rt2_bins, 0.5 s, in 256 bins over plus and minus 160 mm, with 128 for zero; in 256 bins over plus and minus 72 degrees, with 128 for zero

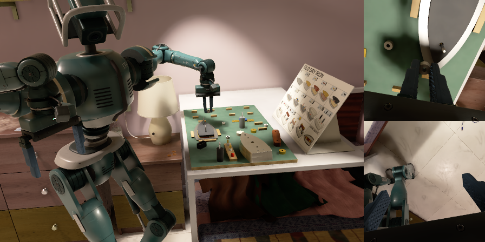R 307 -370 275, 0 0 -100, 0 -100 0, 110. L 222 468 99, 0 1 -100, -81 -59 -1, 16. Base. Camera 901 -714 603, -53 76 -38, 83 56 -6

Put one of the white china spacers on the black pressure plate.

0 128 128 128 128 128 128 0 124 104 124 128 128 128 228 128 128 128
